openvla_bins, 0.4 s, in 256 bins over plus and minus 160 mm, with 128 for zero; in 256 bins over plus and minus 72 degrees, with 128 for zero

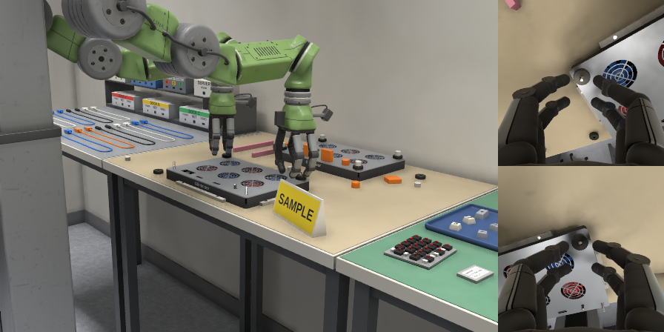R 104 7 1241, -2 97 23, 43 22 -88, 31, tips 18 -23 147, 18 24 147, -18 23 147, -18 -23 147. L -75 -48 1439, -4 96 28, 18 28 -94, 31, tips 18 24 147, 18 -23 147, -18 -24 147, -18 23 146. Base. Camera 382, 1 -97 -26

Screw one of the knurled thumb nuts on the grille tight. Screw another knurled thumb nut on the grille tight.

135 133 123 129 58 109 63 128 128 128 128 128 128 128 128 128 128 128 128 133 134 121 129 58 109 62 128 128 128 128 128 128 128 128 128 128 128 128 128 128 128
